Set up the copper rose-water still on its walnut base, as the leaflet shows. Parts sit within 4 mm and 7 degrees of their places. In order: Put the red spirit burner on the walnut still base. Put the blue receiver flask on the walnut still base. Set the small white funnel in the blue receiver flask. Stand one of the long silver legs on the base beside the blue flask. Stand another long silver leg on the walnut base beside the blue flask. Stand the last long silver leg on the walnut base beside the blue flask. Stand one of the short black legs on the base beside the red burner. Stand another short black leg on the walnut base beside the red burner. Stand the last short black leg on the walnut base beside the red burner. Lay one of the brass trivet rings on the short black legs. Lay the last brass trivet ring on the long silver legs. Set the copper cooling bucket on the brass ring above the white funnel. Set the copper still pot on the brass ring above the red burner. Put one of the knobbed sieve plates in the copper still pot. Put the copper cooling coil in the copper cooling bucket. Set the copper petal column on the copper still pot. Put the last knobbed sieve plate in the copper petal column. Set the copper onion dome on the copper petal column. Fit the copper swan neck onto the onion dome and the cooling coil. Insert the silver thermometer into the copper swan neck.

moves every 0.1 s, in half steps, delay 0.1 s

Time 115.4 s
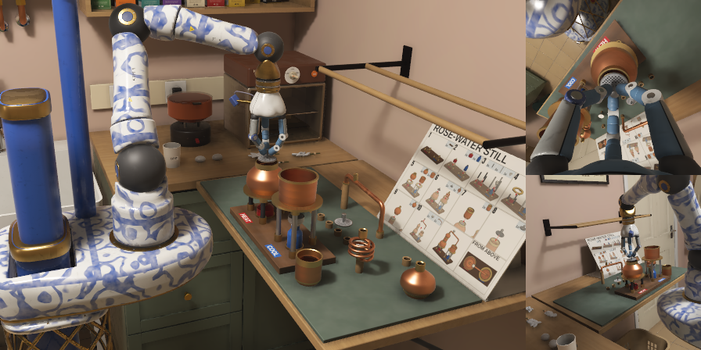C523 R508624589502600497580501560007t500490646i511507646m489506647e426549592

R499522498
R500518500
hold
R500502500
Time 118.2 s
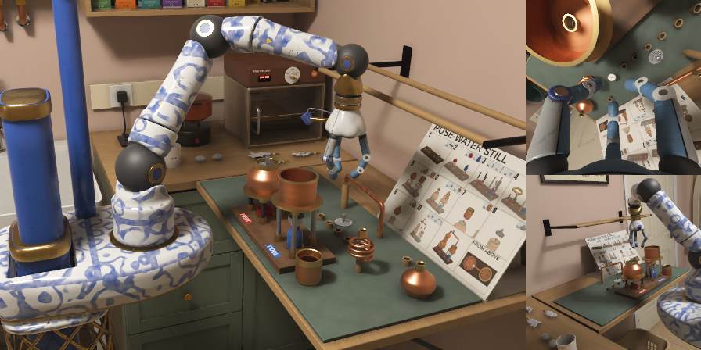C523 R551624553500600499574501567037t500473647i523514647m477513647e473553583

R535546409499496498500e559526466
R530548413499496498500e555526465
R522550431499496498500e546526471
R517550450e535522480
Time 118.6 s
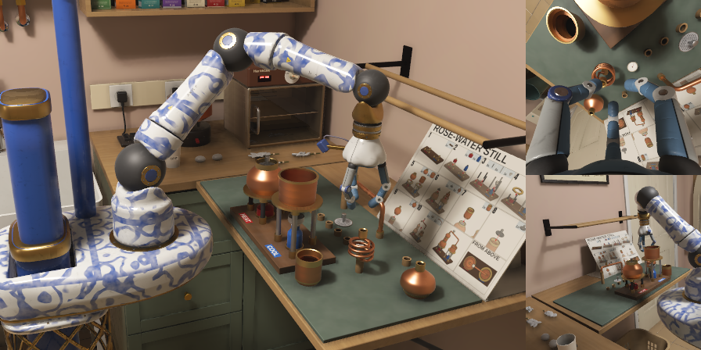C523 R559633534500600499572501569037t500473647i523514647m477513647e487559576

R509540475e522516491
R503528490e511508500
R499516498e503504503
hold
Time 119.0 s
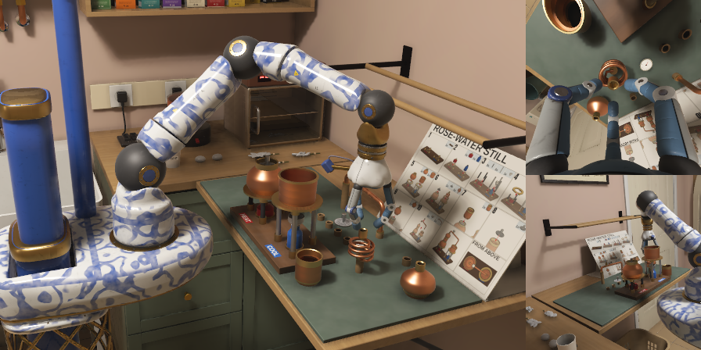C523 R560641529500600499572501570037t500473647i523514647m477513647e493562573

hold
hold
R498512501t500506500i496497500m505497500
R498526501502498499500
R500530500t500506500i495497500m506497500
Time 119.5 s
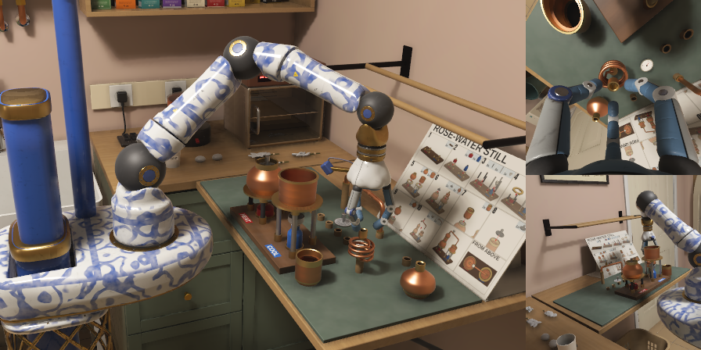C523 R560643529500600499572501570035t500474647i523513647m478513647e493563573

R500526500t500506500i495497500m506497500
R500514500t500506500i495497500m506497500
Rt500506500i495497500m506497500
Rt500506499i495497499m506497499
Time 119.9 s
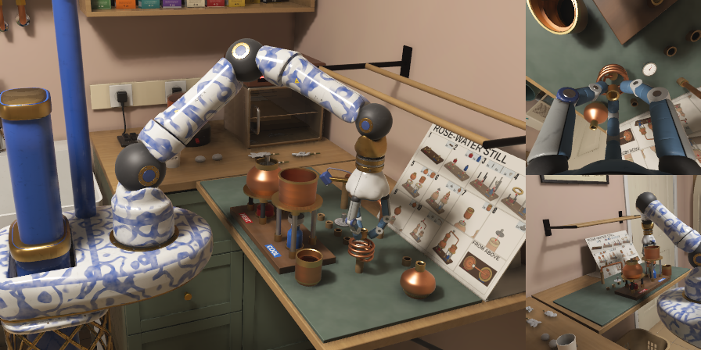C523 R560648529501600500571500570020t500482647i517509647m485509647e494564573

Rt500502499i499499499m502498499
Rt500506497i493496496m508495495
R500488500t500511494i487492492m514491491
R500474500t500514493i483490490m518489489
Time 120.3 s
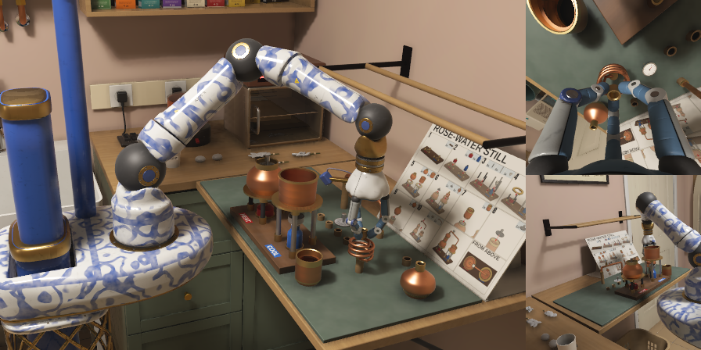C523 R560648529501600500571500570015t500485647i515508647m487508647e494564573

R498460501m516490490
R498454501
R496448501e489490500
R493444503
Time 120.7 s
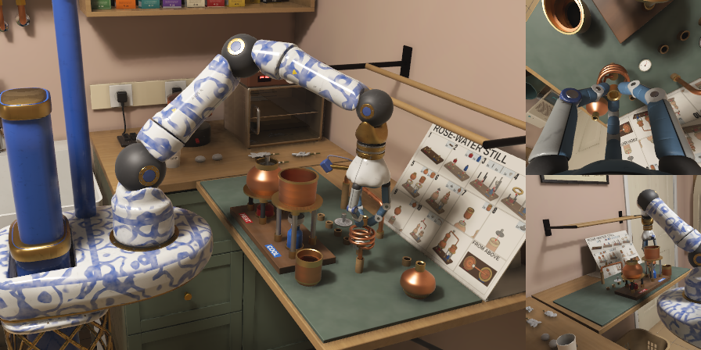C523 R560639529501600500571500570013t500485646i514508646m488507646e492561572

R482430509
R469414514
R458406519
R455406522501500502500e447464502
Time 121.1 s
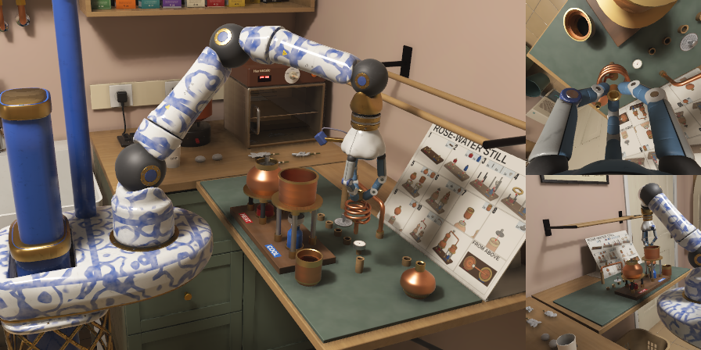C523 R555623532501600500571499570013t500485646i514508646m488507646e485556572

R455408522e449468501
R454410525e447468496
R448412527e441468491
R443418529e435468489
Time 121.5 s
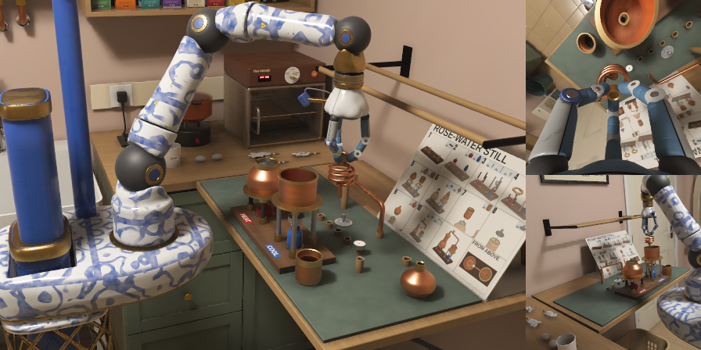C523 R545604537501600500571499570013t500485646i514508646m488507646e473548572

R439436531e428470488
R437460532e424472483
R437496532e421474480
R443530529e427480484
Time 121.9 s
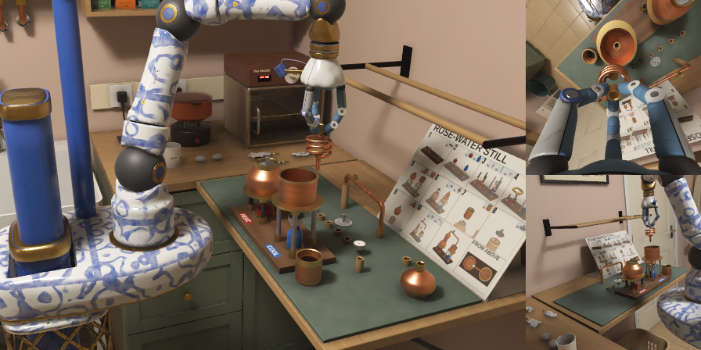C523 R533592543501600500571499570013t500485646i514508646m488507646e457541569

R458552523503500501500e448492499
R470558516
R484546509
R495528504
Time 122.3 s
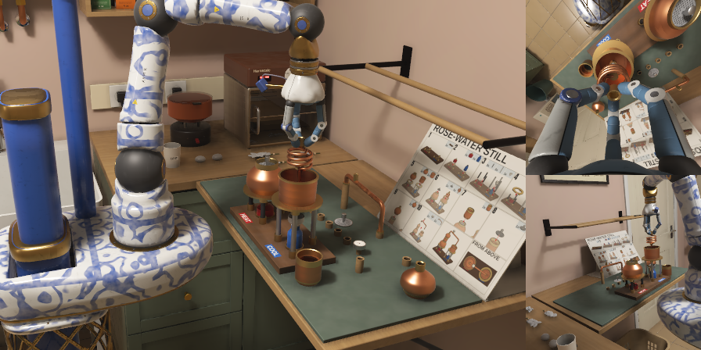C523 R524603547501600501571499570013t500485646i514508646m488507646e445539568

R500512500
hold
hold
R501508502499498503500
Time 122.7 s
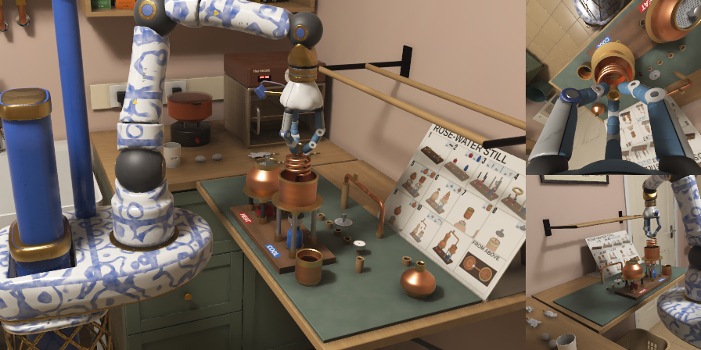C523 R524606547501600501571499570013t500485646i514508646m488507646e445539569

R503518501497498503500
R502526499497500503500
R502528499
R502528499
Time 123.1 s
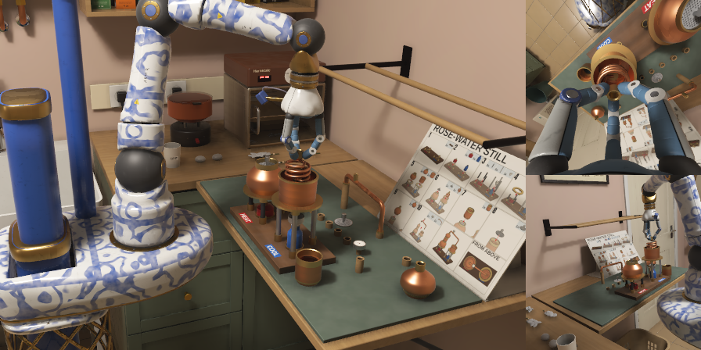C523 R524610548499600499571501571013t500485646i514508646m488507646e447539569

R500528500
R500524500
R500520500
R500510500i485489491m515491491
